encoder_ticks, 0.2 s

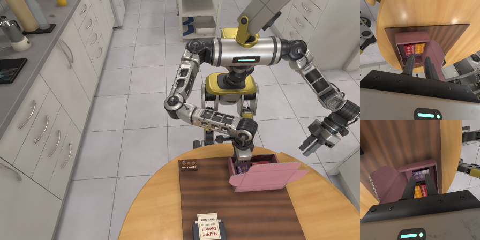R joints 76 20 -74 86 77 -99 -32, 477 -60 916, 0 2 -100, -100 -8 0, 26. L joints 33 43 -15 112 72 -95 -60, 460 210 950, 29 -47 -84, 94 -4 35, 26. Torso joints 390. Base. Camera 901 -267 1702, -63 -3 -78, -1 100 -3
2917,2280,1201,3024,2924,926,1685,26,2422,2533,1875,3322,2868,970,1361,26,390,0,0,2048

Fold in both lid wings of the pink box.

2891,2354,1268,3049,2977,972,1630,26,2491,2511,1846,3245,2920,909,1422,26,390,0,0,2048
